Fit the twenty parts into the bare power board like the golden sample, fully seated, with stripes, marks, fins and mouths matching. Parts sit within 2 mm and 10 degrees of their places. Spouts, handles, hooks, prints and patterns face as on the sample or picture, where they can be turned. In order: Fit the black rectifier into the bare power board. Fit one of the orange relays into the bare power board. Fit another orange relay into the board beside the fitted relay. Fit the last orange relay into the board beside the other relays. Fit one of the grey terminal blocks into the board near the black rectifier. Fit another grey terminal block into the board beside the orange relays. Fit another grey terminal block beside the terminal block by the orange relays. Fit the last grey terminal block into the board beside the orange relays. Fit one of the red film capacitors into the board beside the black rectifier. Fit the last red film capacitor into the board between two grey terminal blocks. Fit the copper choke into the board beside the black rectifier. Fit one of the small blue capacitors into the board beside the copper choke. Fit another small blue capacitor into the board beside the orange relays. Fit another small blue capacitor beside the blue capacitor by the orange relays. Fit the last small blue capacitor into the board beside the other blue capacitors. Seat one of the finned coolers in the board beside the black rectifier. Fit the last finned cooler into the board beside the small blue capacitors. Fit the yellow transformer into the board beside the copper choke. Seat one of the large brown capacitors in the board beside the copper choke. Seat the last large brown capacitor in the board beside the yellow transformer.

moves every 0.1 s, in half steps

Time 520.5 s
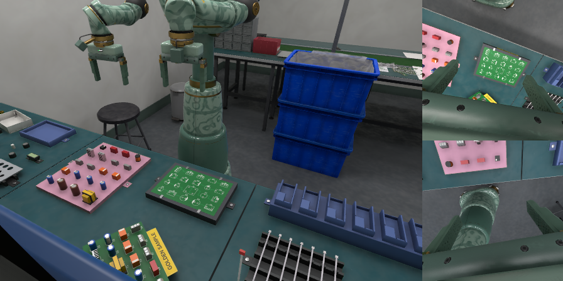C533 R409583472499600500405499533110e423527543 L479572432500600499595500468110e528522487

hold
B501503501
B502512505
B504524509
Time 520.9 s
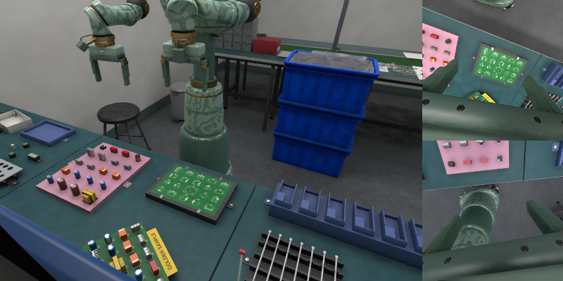C533 R412583470500600500405500532110e425527541 L482572431500600499595499469110e530522486

B506535513
B508543516
B508548518
B508550518
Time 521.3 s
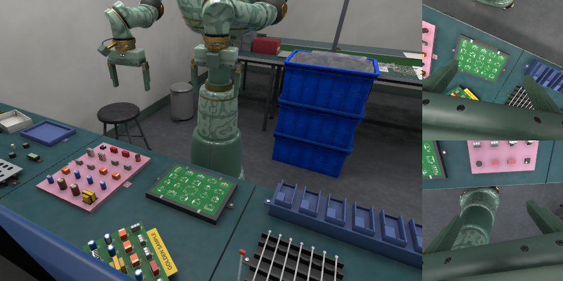C533 R431583458499600500404499528110e440527530 L503572422500600499596500473110e548522479

B508549517
B508544516
B506537514
B505528510
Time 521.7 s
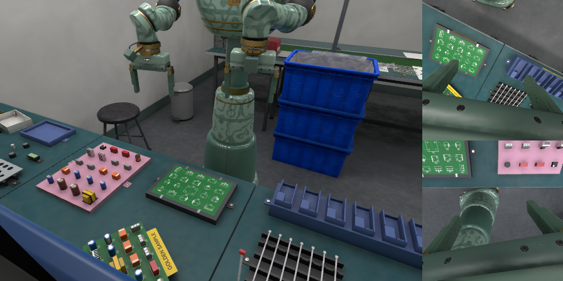C533 R454583445499600501403499522110e458527518 L528572413500600500598500479110e568522473

B503517506
hold
hold
hold
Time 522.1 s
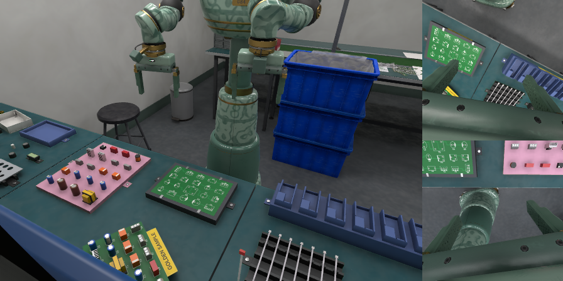C533 R456583444499600500402499522110e462527516 L531572412500600499598500479110e573522472

hold
hold
R504498499500500500460 L512498498500508500500
R500500500500500500460 L517494496500518500500
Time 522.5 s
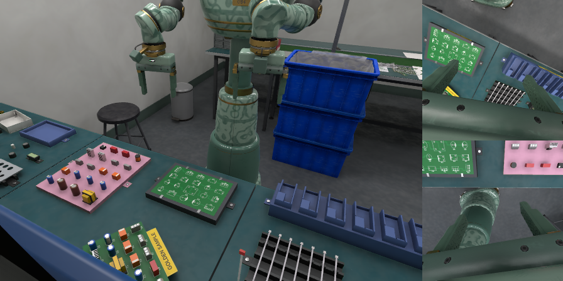C533 R457583444500600500402499522074e462527516 L532572412500600499597500475110e573522472

R498500502500500500460 L527488495500534500500
R498500502500500500460 L541484493500548500500
R502498500500500500473 L556484489500558500500
L562482486502564500500
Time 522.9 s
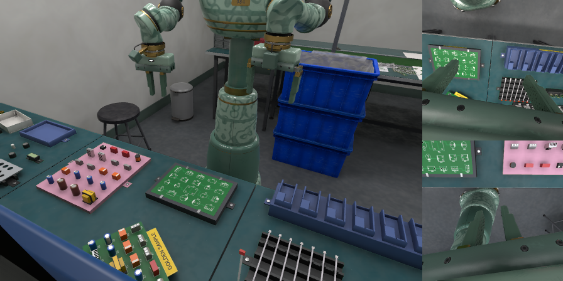C533 R456583444500600500402499522029e462527516 L540569410500600499584499446110e581522470

L562480486502566500500
L560480488500564500500
R498500502 L560480488500566500500
L560480488502566500500
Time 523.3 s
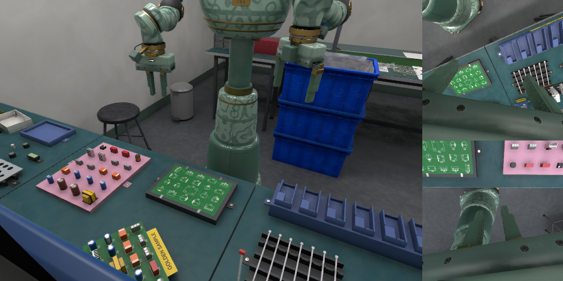C533 R456583444500600500402499522029e462527516 L555564407500600500541500409110e594521467

L560480488502566500500
L560482488500564500500
L556482489500560500500
L550484490500554500500
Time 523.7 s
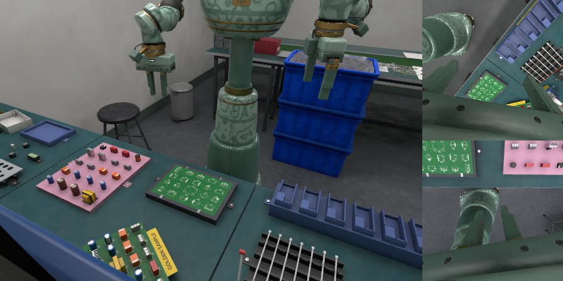C533 R457583444499600500402499522029e462527516 L568560404500600500495500400110e607518464

L535488493500538500500
L521492497500524500500
L510496499
hold
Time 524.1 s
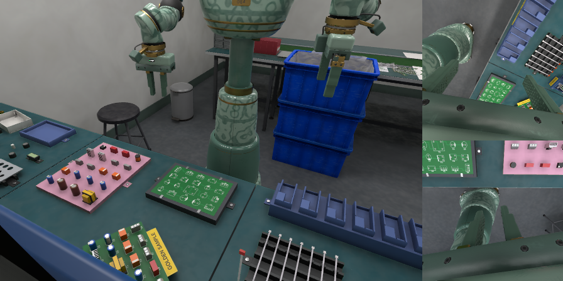C533 R456583444499600500402499522029e462527516 L572558403500600500479500402110e612516463

L500500500
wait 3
R500500498
R505496491496498499500
R515492480494494497500e487498492
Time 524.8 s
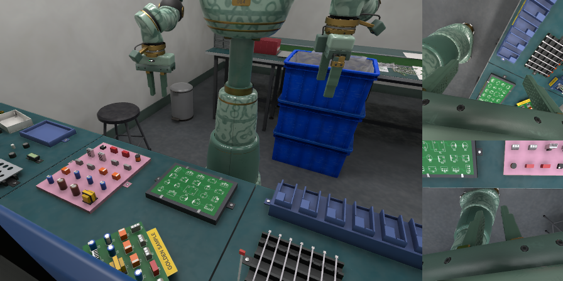C533 R457583443500600499402500521029e462527516 L572559403500600500480500402110e612516463

R523488467493488495500e476494483
R530486456489484494500e469492476
R539482447487482494500e462488469
R545480448487478492500e454484464
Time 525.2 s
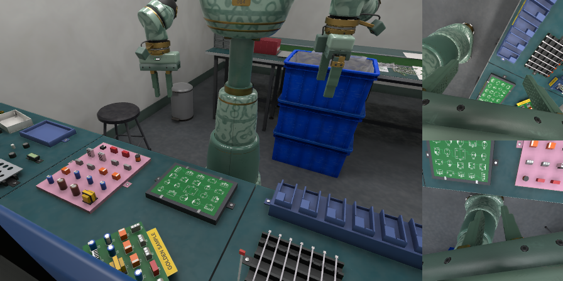C533 R464580434504600492401504510029e456525510 L572559403500600500480500402110e612516463

R547482452487476490500e449478461
R543486461489476490500e443472458
R536494472493476491500e437466455
R522502487499478494500e431458457
